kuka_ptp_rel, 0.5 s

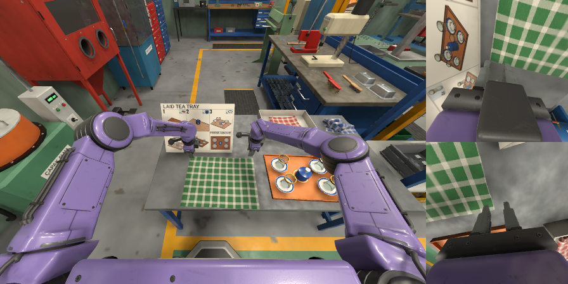R joints 90 25 56 61 87 67 -73, 625 -219 861, 7 0 -100, 100 -5 7, 30. L joints 105 4 29 68 -32 -49 -42, 603 121 876, 10 -1 -100, -99 5 -10, 30. Torso joints 829. Base. Head 0 50. Camera 128 0 1541, 64 0 -77, 0 -100 0

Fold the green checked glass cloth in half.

R: PTP_REL {A1 1.08, A2 0.35, A3 0.12, A4 0.64, A5 0.44, A6 2.62, A7 17.45}
R: GRIP(34.2)
L: PTP_REL {A1 5.34, A2 -3.53, A3 4.73, A4 12.49, A5 -5.21, A6 0.45, A7 -4.41}
L: GRIP(34.3)
